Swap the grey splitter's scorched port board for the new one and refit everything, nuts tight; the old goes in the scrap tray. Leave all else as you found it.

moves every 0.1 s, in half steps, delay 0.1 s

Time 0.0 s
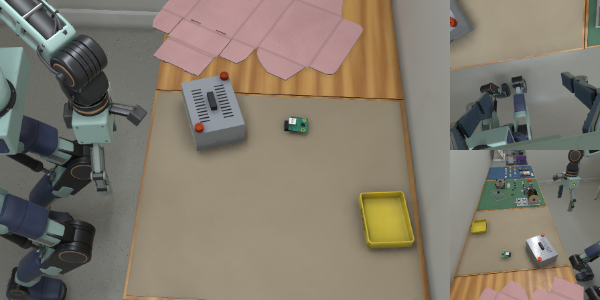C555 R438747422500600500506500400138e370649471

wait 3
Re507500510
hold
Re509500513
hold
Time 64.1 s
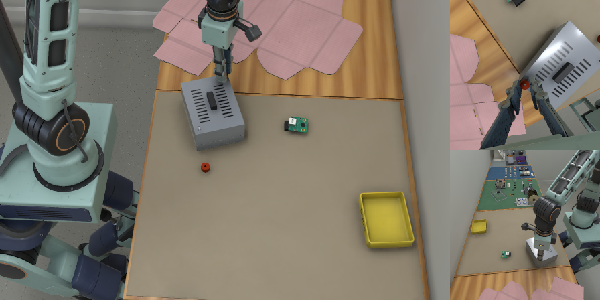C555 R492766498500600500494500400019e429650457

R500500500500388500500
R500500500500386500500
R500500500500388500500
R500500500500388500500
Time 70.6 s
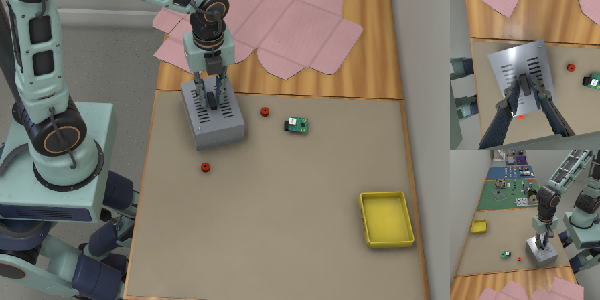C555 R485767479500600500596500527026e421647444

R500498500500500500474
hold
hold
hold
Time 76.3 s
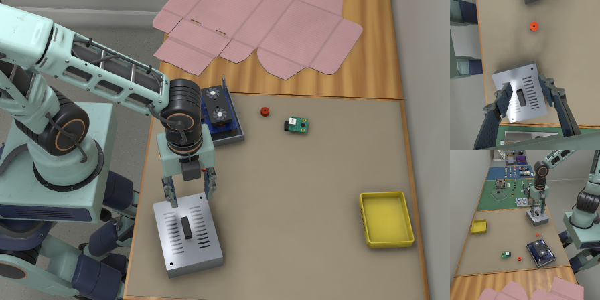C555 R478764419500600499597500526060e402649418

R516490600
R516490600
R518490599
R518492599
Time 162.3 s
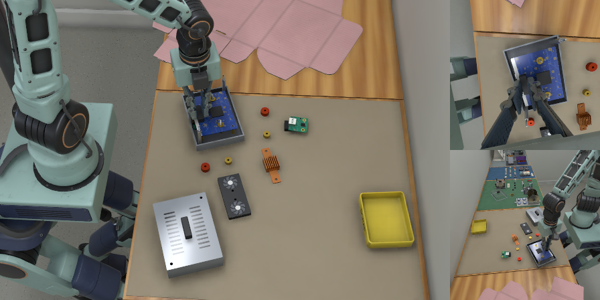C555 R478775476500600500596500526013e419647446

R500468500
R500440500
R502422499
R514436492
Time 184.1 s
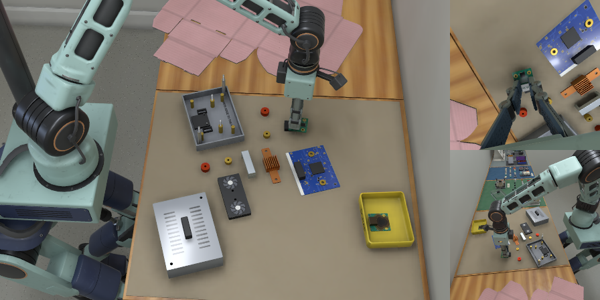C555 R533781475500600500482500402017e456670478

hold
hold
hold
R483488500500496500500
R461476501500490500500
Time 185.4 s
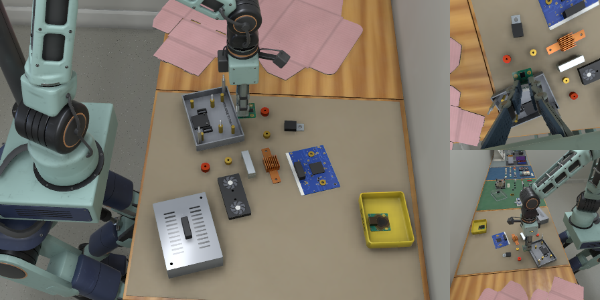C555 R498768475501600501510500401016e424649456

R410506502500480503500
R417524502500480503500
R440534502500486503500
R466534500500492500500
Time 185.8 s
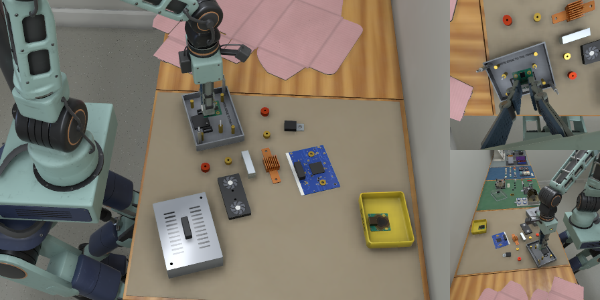C555 R479771476500600500525500403016e418647443

R487522499
R497508500
hold
hold
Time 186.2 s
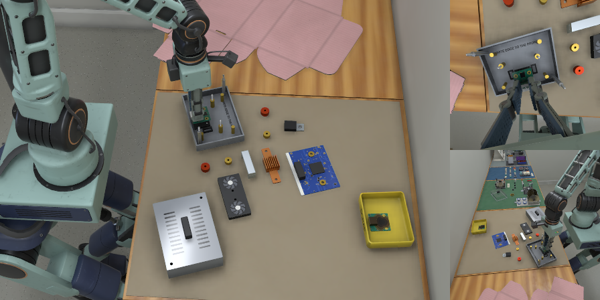C555 R476775476500600500527500404016e418647444

hold
hold
R501500502
hold
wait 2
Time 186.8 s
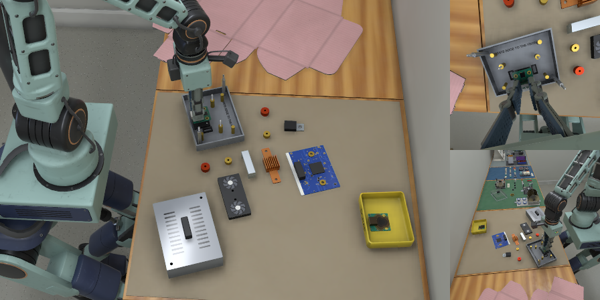C555 R477775476500600500527500404016e418647444

R500508500
R502516499
R502518499
R500514500
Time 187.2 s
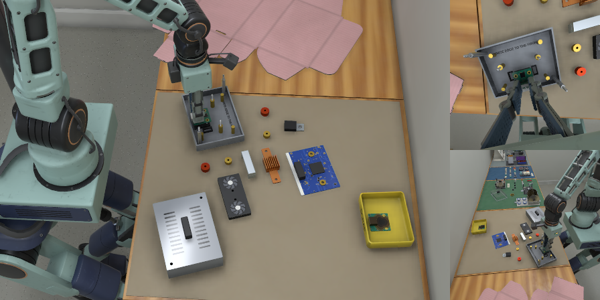C555 R477778476500600500527500404016e419647447

R498510501
R500510500
R500510500
R500512500
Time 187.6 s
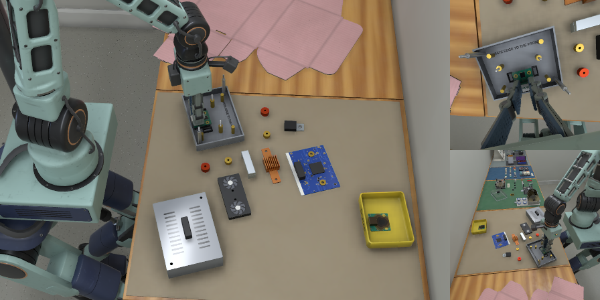C555 R477779476501600500527500404016e420648449

R500512500
hold
hold
hold
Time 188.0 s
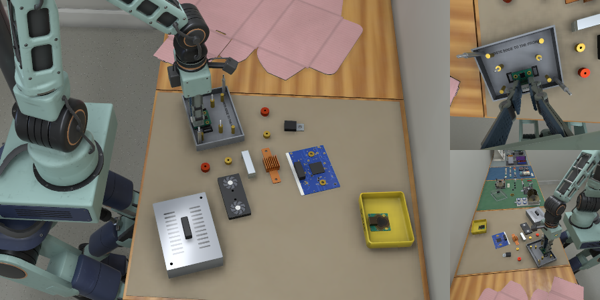C555 R476780476501600500527500404016e420648450

R503506500500500503510
R503506500500500503508
hold
R500506500
hold
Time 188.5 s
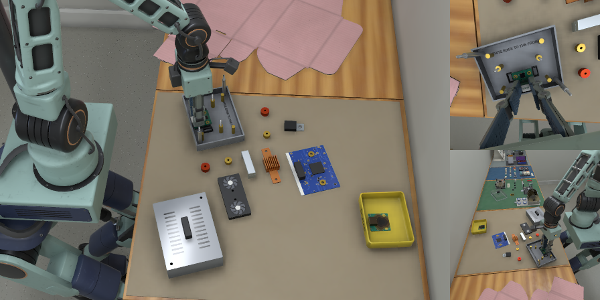C555 R477780476500600500527500404023e420648450

hold
R500482500
R500456500500500500500
R503428498
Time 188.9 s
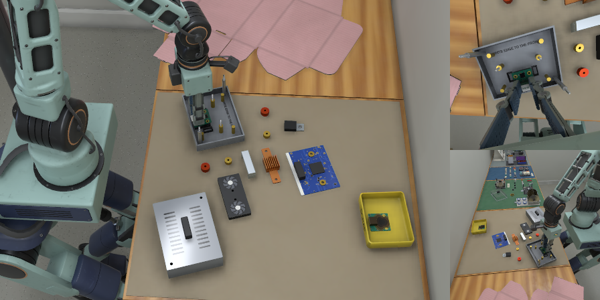C555 R477776476500600500527500404023e418647445

R507414492500500500540
R520430480498500501540
R536462464498502501540
R555496450498502501540
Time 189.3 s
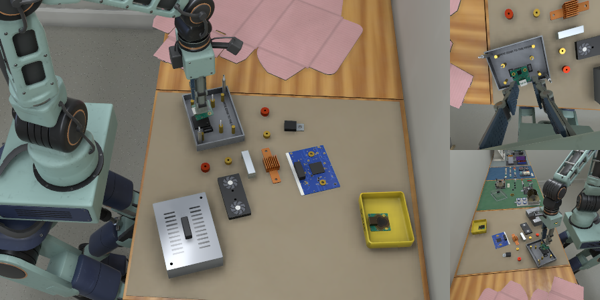C555 R481762472500600500526500404043e415647435

R564520438500500500528
R569532435
R569536435e549514590
R569536435
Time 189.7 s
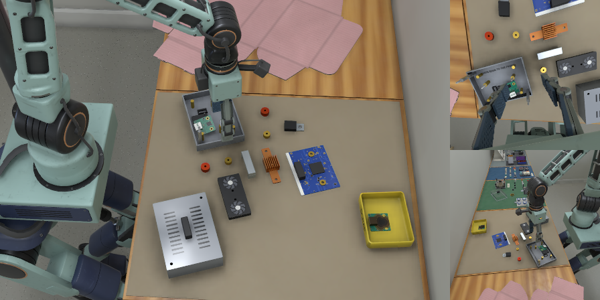C555 R495767458499600501526501404071e423648450

R567534439
R552528449499502498500
R535520467
R517510483
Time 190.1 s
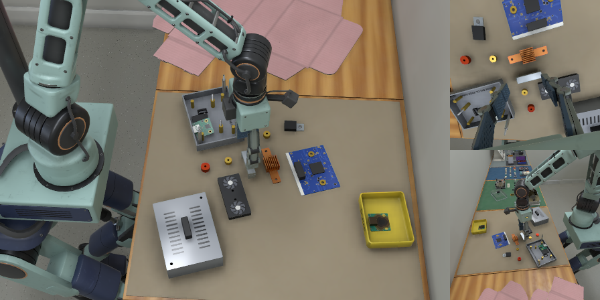C555 R507774447499600501525501403071e436653460

hold
hold
hold
R498520501500500500497
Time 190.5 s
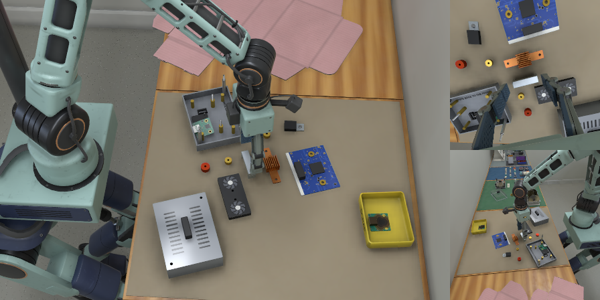C555 R507774446500600500526500403071e437654461

R498540501500498500500
R501538502
R500524500
hold
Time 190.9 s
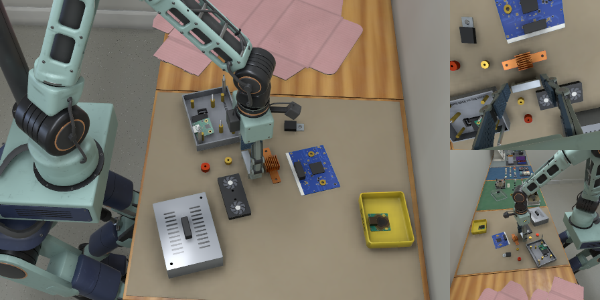C555 R507781447500600500526500404068e441656463

R500504500
hold
R500500500500500500460
R500500500500500500460
R500500500500500500460
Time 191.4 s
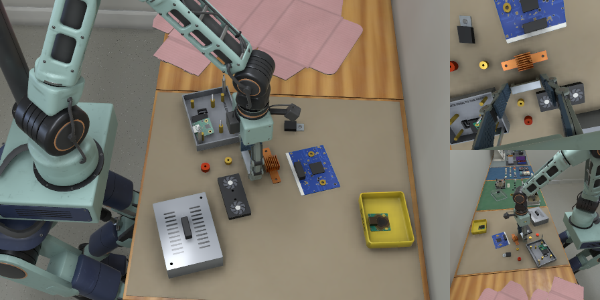C555 R507781447500600500526500404061e441656463

R500500500500500500490
R500500500500500500490
R500500500500500500490
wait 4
R495482506
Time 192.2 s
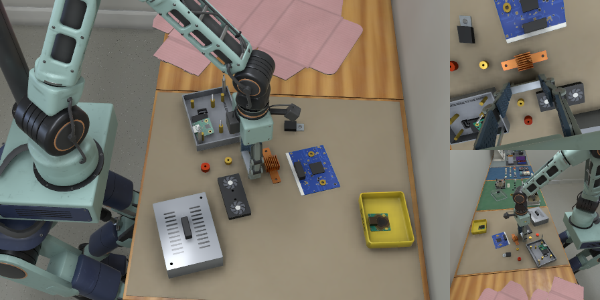C555 R507781447500600500526500404060e441656463

R487462517
R472448533
R461446548
R451448558
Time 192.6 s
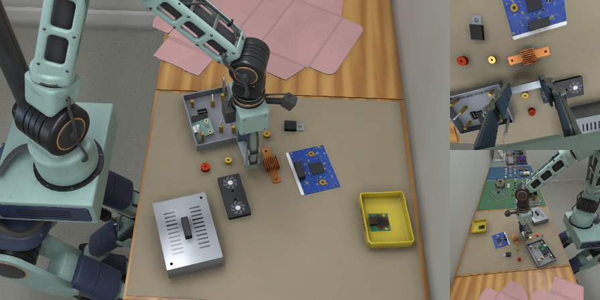C555 R503773452500600500526500404060e430651457

R447456563
R444476569
R442498570
R445514570
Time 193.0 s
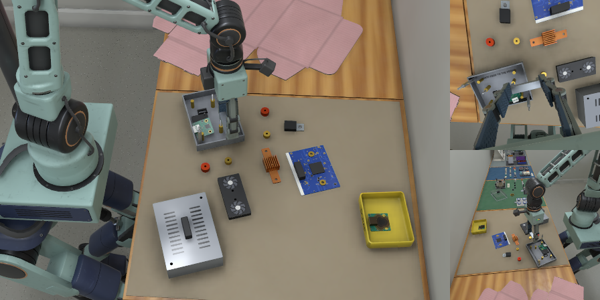C555 R491766466500600500526500404060e420647446

R449524562
R465532540
R484532519
R496522505
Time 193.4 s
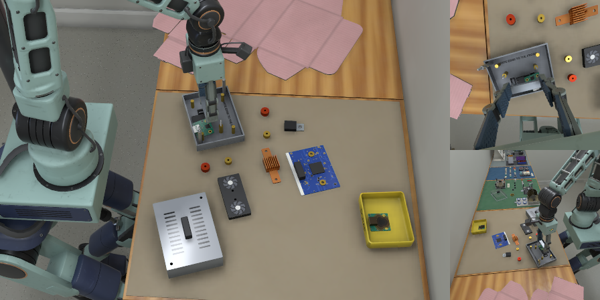C555 R482771477500600500526500404060e419648449

hold
hold
R500498500
R500502500
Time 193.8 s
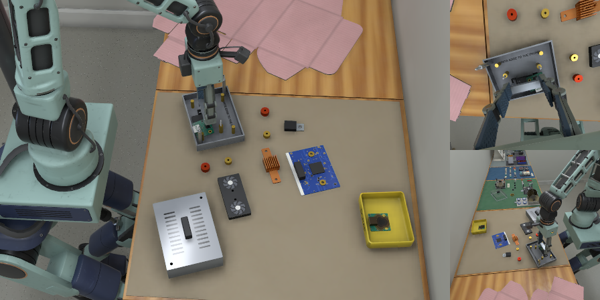C555 R482773477500600500526500404060e420648450

R500514500e501504522
R500524500
R500522503499498498500
R500516500
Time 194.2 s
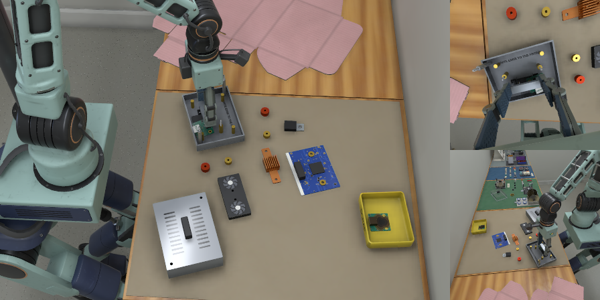C555 R482777477500600500526500404060e420649455

R500512500500500500500
R500512500
R500514500
R498516501
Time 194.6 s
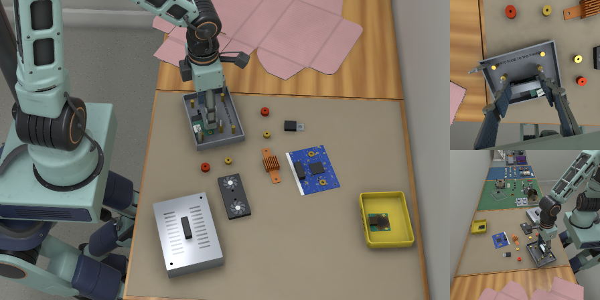C555 R482778477500600498527498404060e421649457

hold
R498516501
R498516501
hold
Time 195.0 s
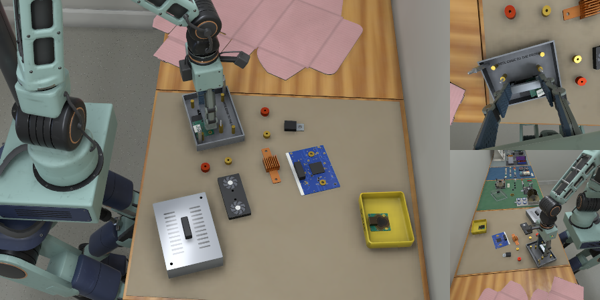C555 R482778477500600498527498404060e421649457

R497512502
R498500501
R498486501
R498474501
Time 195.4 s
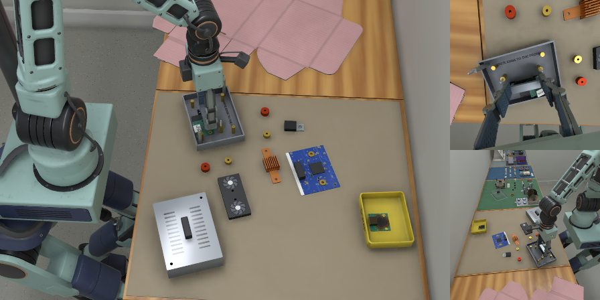C555 R482778477500600499527499404060e420649455

R500470500
R500482500
hold
hold
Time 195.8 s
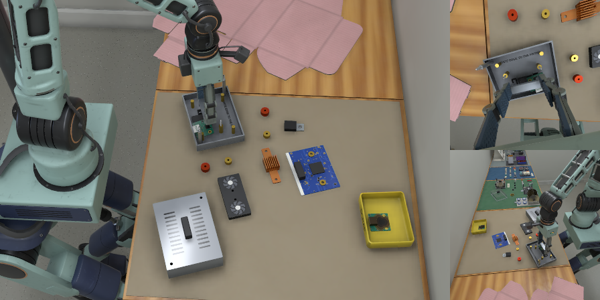C555 R482773477500600500527500404060e419648450

hold
R503514500
R503528500
R500526500
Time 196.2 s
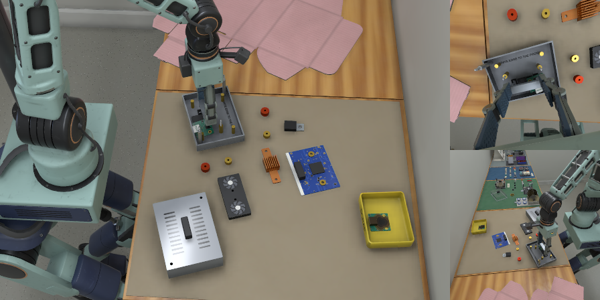C555 R483776477500600500527500404060e420648454

R500516500
R500512500
R500510500
R498514501
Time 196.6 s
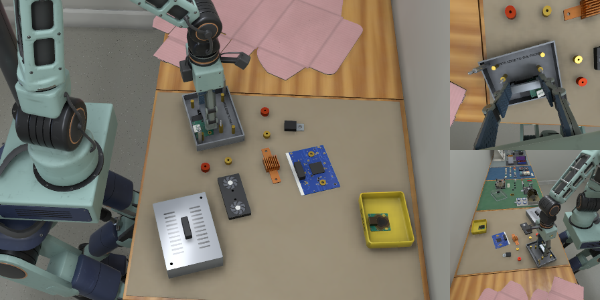C555 R483778477500600499527499404060e421649457

R498516501
hold
hold
R498502501
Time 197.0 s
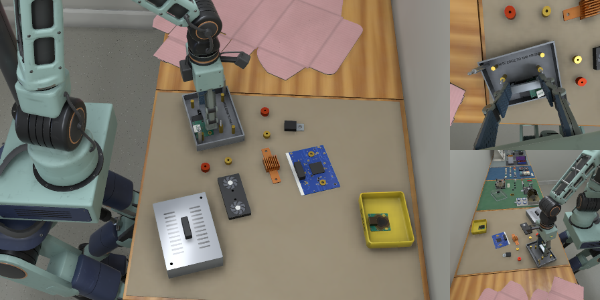C555 R483778477500600498527498404060e421649457

R498488501
R498476501
R500470500
R500482500
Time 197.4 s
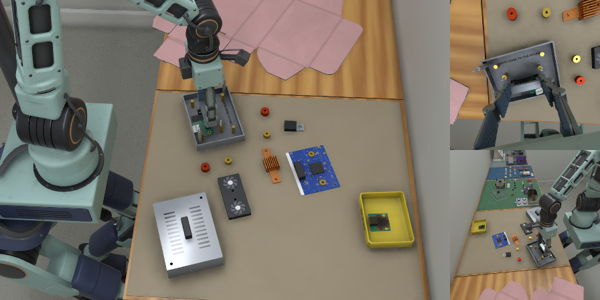C555 R483774477500600500527500404060e420648451

hold
hold
R498512501
R497526502
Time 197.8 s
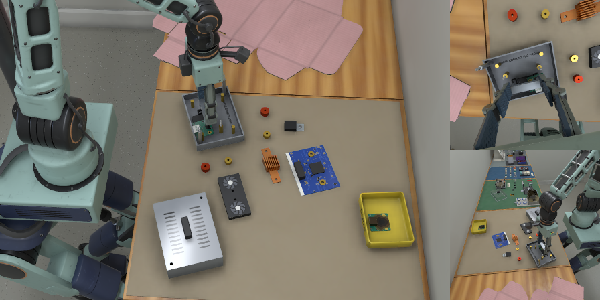C555 R482775478500600500527500404060e420648452

R496526501
R499516498
R500510500
R501510502
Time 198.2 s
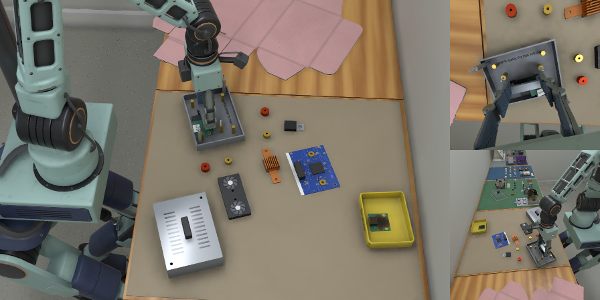C555 R482778477500600500527499404060e421649455

R501514502
R498516501
R498516501
hold
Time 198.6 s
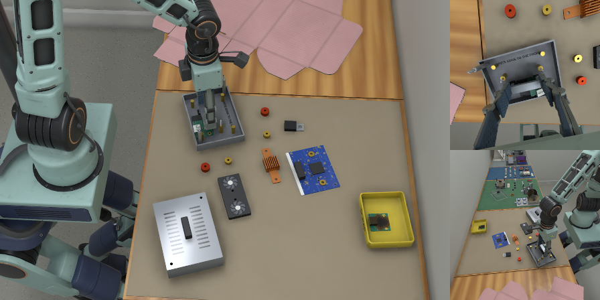C555 R482778477501600498527498404060e421649457

hold
R498502501
R498488501
R498476501
R500470500
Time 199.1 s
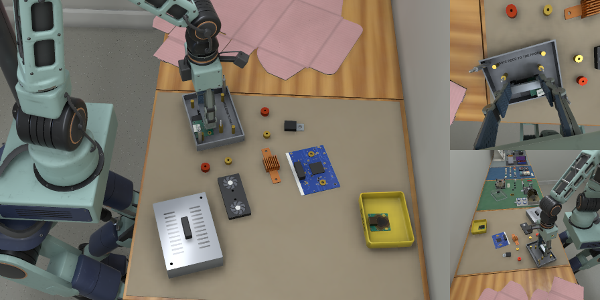C555 R482776478500600500527500404060e420648452

R500480500
R500494500
hold
hold
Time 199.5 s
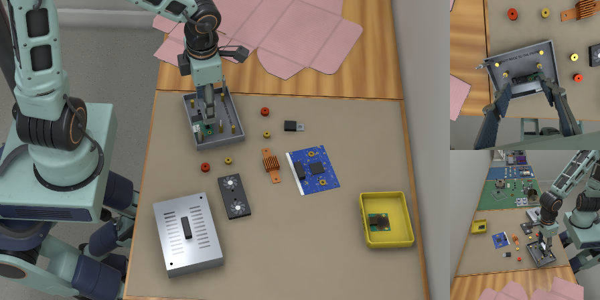C555 R482773478500600500527500404060e419648450

R502514499
R500528497
R500528497500502500500e506506532
R502516499
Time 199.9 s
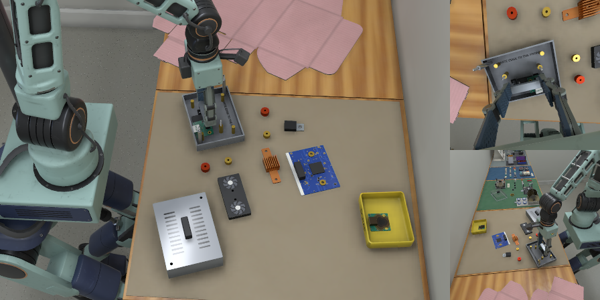C555 R482777477500600500527500404060e421649455

R500510500
R501512502
R500514503
R498516501
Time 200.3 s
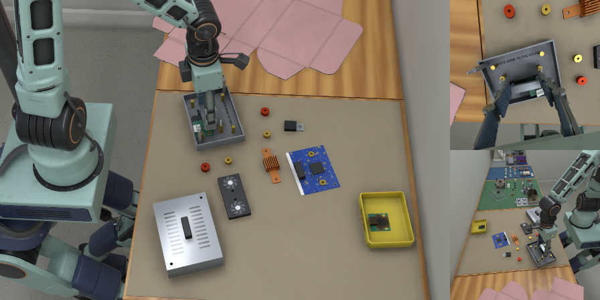C555 R482778477500600499526499403060e421649457

R498518501
hold
hold
R497502502
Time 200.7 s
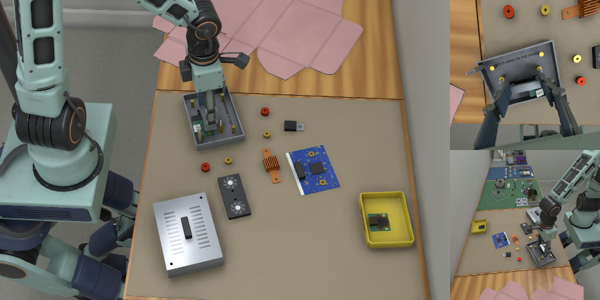C555 R482778477500600498526498403060e421649458

R497488502
R498476501
R500470500
R500482500
